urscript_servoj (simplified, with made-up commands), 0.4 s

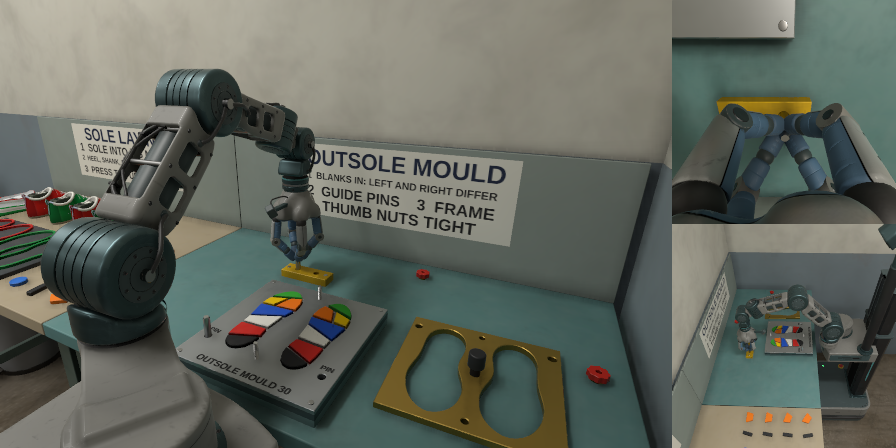R joints -57 55 37 79 0 63 -43, 609 154 56, 0 0 -100, 71 70 0, 5, tips 0 -11 154, 12 0 154, 0 13 155, -12 0 154. Torso joints 516. Base. Camera -138 -315 450, 84 42 -34, 44 -90 0
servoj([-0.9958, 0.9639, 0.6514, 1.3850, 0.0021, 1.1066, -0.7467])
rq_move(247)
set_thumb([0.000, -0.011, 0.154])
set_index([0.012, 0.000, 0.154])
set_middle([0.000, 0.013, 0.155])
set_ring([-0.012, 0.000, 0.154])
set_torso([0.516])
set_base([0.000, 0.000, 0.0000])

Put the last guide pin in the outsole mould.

servoj([-1.0084, 1.0139, 0.5228, 1.4555, 0.0023, 1.1639, -0.7843])
rq_move(255)
set_thumb([0.000, 0.013, 0.137])
set_index([-0.024, 0.000, 0.124])
set_middle([0.000, -0.024, 0.123])
set_ring([0.024, 0.000, 0.124])
